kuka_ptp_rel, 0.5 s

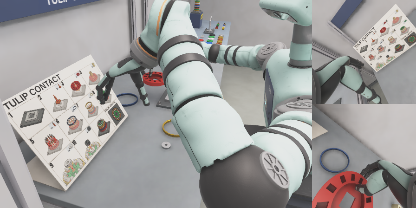R joints 66 56 -33 91 87 -114 91, 614 -287 117, -11 4 -99, 94 -32 -12, 21, tips 13 23 104, 20 56 105, 6 56 105. L joints 89 87 -39 119 125 -119 101, 467 277 305, 0 0 -100, -99 -14 0, 81, tips 13 10 103, 18 -89 104, 3 -89 105. Torso joints 205. Base. Camera 266 685 563, 25 -82 -51, -95 -30 1

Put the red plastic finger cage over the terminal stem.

R: PTP_REL {A1 -9.59, A2 13.69, A3 7.44, A4 24.12, A5 12.76, A6 1.88, A7 -2.72}
R: GRIP(6.1)
R: SET_thumb({thumb_x 1.1, thumb_y 0.2, thumb_z 0.1})
R: SET_middle({middle_x -0.1, middle_y 0.9, middle_z 1.2})
L: PTP_REL {A1 -0.11, A2 -0.33, A3 -0.10, A4 -0.38, A5 -0.28, A6 0.00, A7 -0.20}
